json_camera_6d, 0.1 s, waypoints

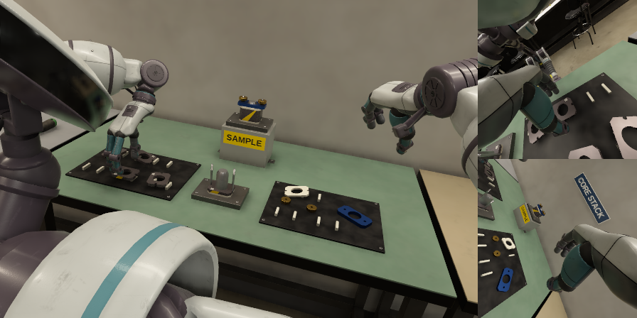R 327 -57 796, 25 55 80, -38 -70 60, 68, tips 21 14 153, 34 102 155, 9 102 155. L -324 3 1037, -10 90 42, 27 -38 89, 80, tips 21 -6 153, 30 -105 155, 6 -109 154. Base. Camera 1412, 9 -89 -44
{"right": {"position": [0.327, -0.057, 0.796], "rotation": [-0.892, 0.450, -0.037, -0.378, -0.701, 0.605], "gripper": 0.068, "thumb": [0.021, 0.014, 0.153], "index": [0.034, 0.102, 0.155], "middle": [0.009, 0.102, 0.155]}, "left": {"position": [-0.324, 0.003, 1.037], "rotation": [-0.958, -0.202, 0.204, 0.268, -0.379, 0.886], "gripper": 0.080, "thumb": [0.021, -0.006, 0.153], "index": [0.030, -0.105, 0.155], "middle": [0.006, -0.109, 0.154]}, "base": [0.000, 0.000, 0.000]}

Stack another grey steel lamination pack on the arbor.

{"right": {"position": [0.327, -0.057, 0.796], "rotation": [-0.892, 0.450, -0.037, -0.378, -0.701, 0.605], "gripper": 0.069, "thumb": [0.021, 0.014, 0.153], "index": [0.034, 0.102, 0.155], "middle": [0.009, 0.102, 0.155]}, "left": {"position": [-0.324, 0.007, 1.039], "rotation": [-0.959, -0.199, 0.202, 0.265, -0.379, 0.886], "gripper": 0.073, "thumb": [0.021, -0.011, 0.153], "index": [0.030, -0.101, 0.155], "middle": [0.006, -0.104, 0.154]}, "base": [0.000, 0.000, 0.000]}
